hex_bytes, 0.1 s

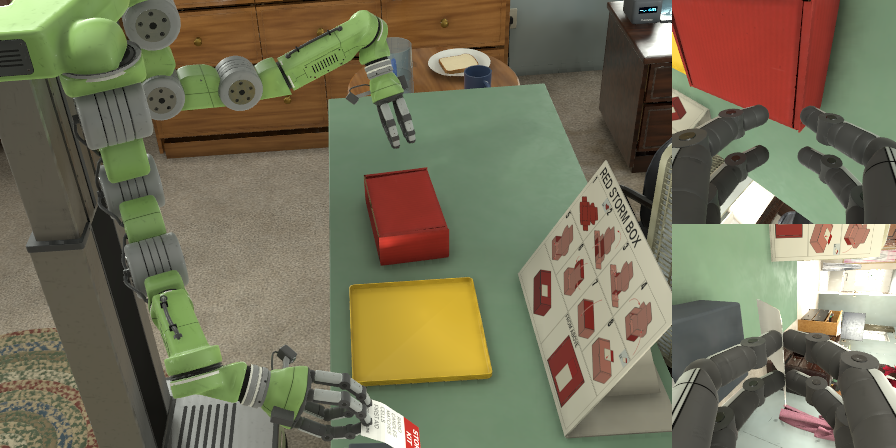R -38 998 883, 92 39 -3, 39 -92 -1, 0, tips 18 -8 146, 18 6 147, -18 7 146, -18 -6 146. L 71 1027 1704, 26 83 -49, -9 53 84, 24, tips 19 20 147, 18 -20 147, -18 -20 147, -18 20 146. Base. Camera 1172, -4 59 81, 100 8 0

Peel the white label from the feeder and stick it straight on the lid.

90085B87888A81B7FCFFF8008008008008008008008008008008008007FD8077FF800800800D08800800800800800800800800800800800800800800800
